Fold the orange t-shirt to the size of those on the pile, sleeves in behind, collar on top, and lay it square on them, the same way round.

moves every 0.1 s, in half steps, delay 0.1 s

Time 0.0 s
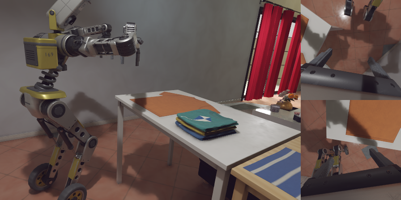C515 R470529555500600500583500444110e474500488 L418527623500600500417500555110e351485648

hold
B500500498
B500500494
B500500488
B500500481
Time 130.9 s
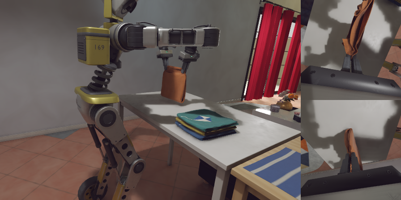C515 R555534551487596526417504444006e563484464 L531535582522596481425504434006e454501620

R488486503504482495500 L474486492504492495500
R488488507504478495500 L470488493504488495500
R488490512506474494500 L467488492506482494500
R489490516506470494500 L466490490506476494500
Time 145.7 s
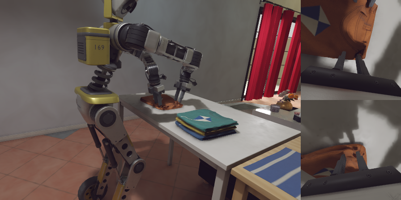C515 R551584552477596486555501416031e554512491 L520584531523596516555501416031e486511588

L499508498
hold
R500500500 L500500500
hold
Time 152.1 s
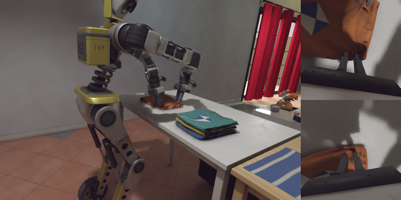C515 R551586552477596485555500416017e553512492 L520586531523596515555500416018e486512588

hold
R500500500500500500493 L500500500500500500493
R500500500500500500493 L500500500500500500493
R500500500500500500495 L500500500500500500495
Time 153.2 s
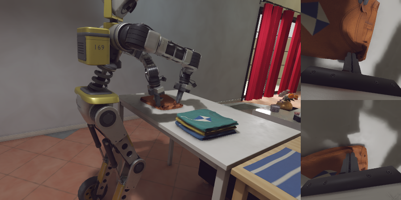C515 R551585552477596485555500416002e554512492 L520586531523596515555500416002e486512588

R504486495 L502486496
R502484496 L502482496
R502482496 L504482495
R502482496 L503484493
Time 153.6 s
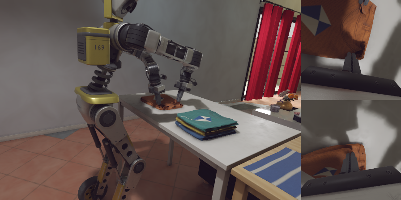C515 R552582551477596485555500416002e555510490 L521582530523596515555500416002e487510588

R502484496 L502484496
R502488496 L502486496
R502492499
hold
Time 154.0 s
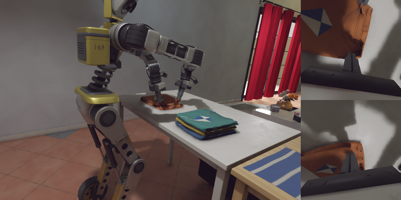C515 R552579550477596485555500416002e556509489 L521579529523596515555500416002e487509587

R500500500
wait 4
R502496499 L502496499
R502492496 L501490497
R502488496 L502486496
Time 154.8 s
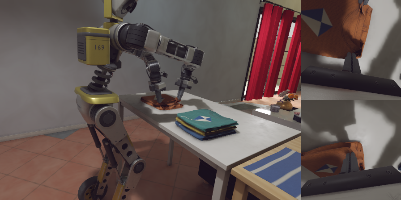C515 R553579550477596485555500416002e556508489 L521579529523596515555500416002e488509587

R504486495 L504488495
R505488492 L506488494
R506490491 L505488492
R506492491 L505492492
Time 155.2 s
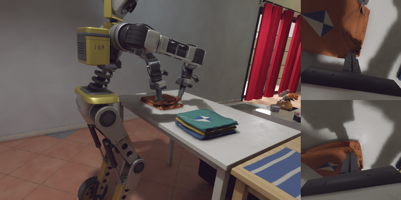C515 R553576548477596485555500416002e557507487 L522576528523596515555500416002e488508586

R505492490 L506494491
R507496489 L507496489
R507500489 L507500489
R507502489 L505502490
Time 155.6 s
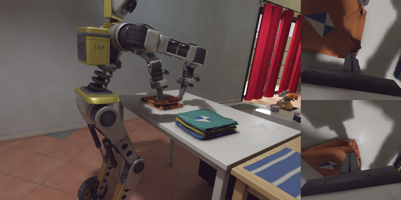C515 R555575546477596485555500416002e558506485 L523575526523596515555500416002e490507584

R507504489 L505502490
R506504491 L505504490
R505504492 L505504492
hold
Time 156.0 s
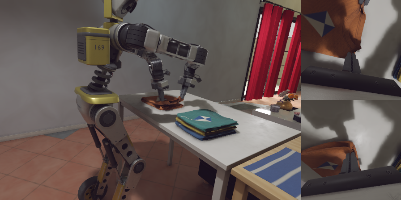C515 R556576544477596485555500416002e559507483 L525576523523596515555500416002e490508582

L502502499
hold
L500500500
hold
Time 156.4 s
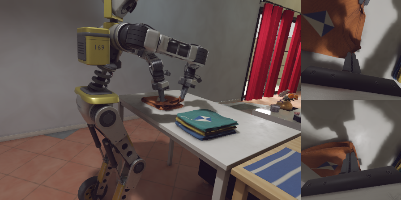C515 R556576544477596485555500416002e559507483 L525576523523596515555500416002e490508582

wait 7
R502504499 L502502499
R502508496 L501506497
R502510496 L502510496
R502512496 L502512496
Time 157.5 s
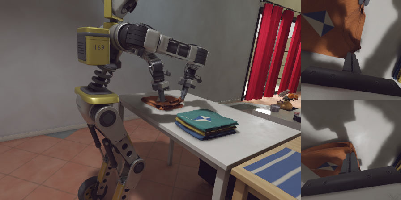C515 R557577543477596485555500417002e559507483 L525577523523596515555500416002e491509581

R502514496 L502514496
R502516496 L502516496
R502516496 L501518497
R502516499 L501518497
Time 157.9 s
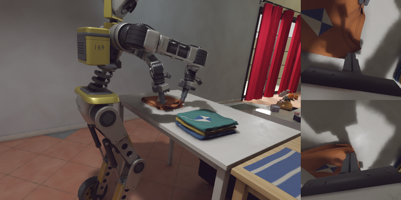C515 R557580543477596485555500416002e558509482 L526581522523596515555500416002e491511580

R502516499 L502514499
R502514499 L502512499
L500508500
hold
